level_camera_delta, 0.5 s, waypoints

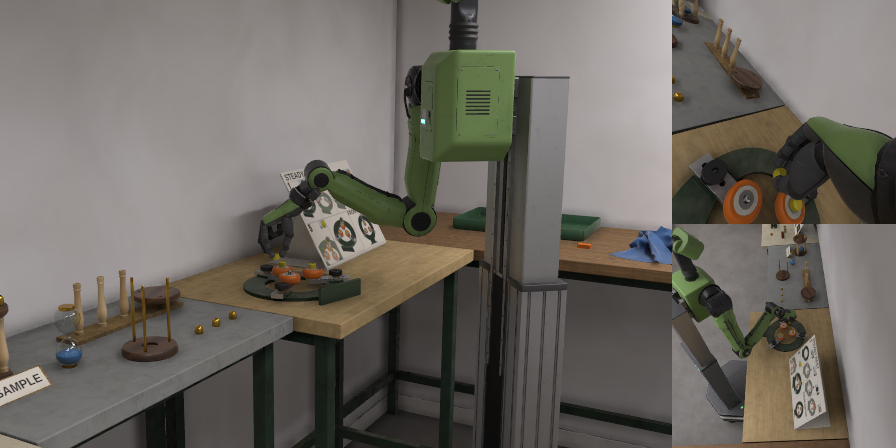R -148 439 1956, -1 100 0, -100 -1 6, 9, tips 15 33 124, 24 56 125, 6 58 125, -10 43 56. Base. Camera 537, 0 18 98, 100 -1 0

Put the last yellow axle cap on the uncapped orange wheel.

R534497498500498499491t501509498i498495498m500494497r500500500 B500500500
